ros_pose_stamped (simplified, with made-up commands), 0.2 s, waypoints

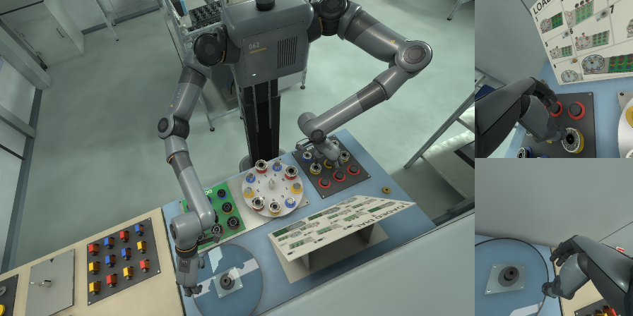R 696 -450 122, -1 1 -100, 90 -43 -1, 46, tips 16 16 124, 26 77 124, 6 78 125, -13 40 66. L 411 128 68, 0 -1 -100, -71 -70 0, 54, tips 17 -11 124, 27 -82 125, 6 -82 125, -13 -40 66. Base. Camera 829 -240 932, -55 2 -83, 24 96 -14
right_pose: {position: {x: 0.6959, y: -0.4502, z: 0.1221}, orientation: {x: -0.845, y: -0.534, z: 0.000, w: 0.005}}
right_gripper: {position: 0.0456}
right_thumb: {thumb_x: 0.0164, thumb_y: 0.0156, thumb_z: 0.1238}
right_index: {index_x: 0.0263, index_y: 0.0773, index_z: 0.1245}
right_middle: {middle_x: 0.0056, middle_y: 0.0779, middle_z: 0.1250}
right_ring: {ring_x: -0.0131, ring_y: 0.0399, ring_z: 0.0663}
left_pose: {position: {x: 0.4108, y: 0.1281, z: 0.0680}, orientation: {x: 0.922, y: -0.386, z: 0.003, w: 0.004}}
left_gripper: {position: 0.0543}
left_thumb: {thumb_x: 0.0169, thumb_y: -0.0112, thumb_z: 0.1237}
left_index: {index_x: 0.0267, index_y: -0.0818, index_z: 0.1246}
left_middle: {middle_x: 0.0056, middle_y: -0.0821, middle_z: 0.1247}
left_ring: {ring_x: -0.0131, ring_y: -0.0402, ring_z: 0.0662}
base: {forward: 0.0000, left: 0.0000, turn_left: 0.000}

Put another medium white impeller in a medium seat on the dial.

right_pose: {position: {x: 0.6959, y: -0.4504, z: 0.1221}, orientation: {x: -0.845, y: -0.534, z: 0.000, w: 0.005}}
right_thumb: {thumb_x: 0.0165, thumb_y: 0.0149, thumb_z: 0.1238}
right_index: {index_x: 0.0259, index_y: 0.0775, index_z: 0.1245}
right_middle: {middle_x: 0.0056, middle_y: 0.0783, middle_z: 0.1249}
right_ring: {ring_x: -0.0133, ring_y: 0.0400, ring_z: 0.0656}
left_pose: {position: {x: 0.3915, y: 0.1752, z: 0.0580}, orientation: {x: 0.931, y: -0.364, z: 0.000, w: -0.001}}
left_gripper: {position: 0.0546}
left_thumb: {thumb_x: 0.0169, thumb_y: -0.0113, thumb_z: 0.1237}
left_index: {index_x: 0.0270, index_y: -0.0816, index_z: 0.1246}
left_middle: {middle_x: 0.0056, middle_y: -0.0823, middle_z: 0.1247}
left_ring: {ring_x: -0.0132, ring_y: -0.0404, ring_z: 0.0662}
